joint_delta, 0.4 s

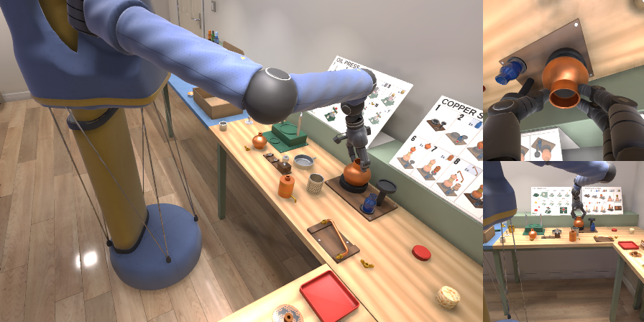R joints 76 34 -87 80 -65 -26 38, 974 -204 131, 39 0 -92, -3 100 -1, 46, tips 0 -34 176, 15 34 178, -15 35 178. Torso joints 834. Base. Camera 488 -1093 765, 1 81 -59, 100 2 4

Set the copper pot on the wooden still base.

R501500500502498498502507t500496500i500504500m500504500 B500500500
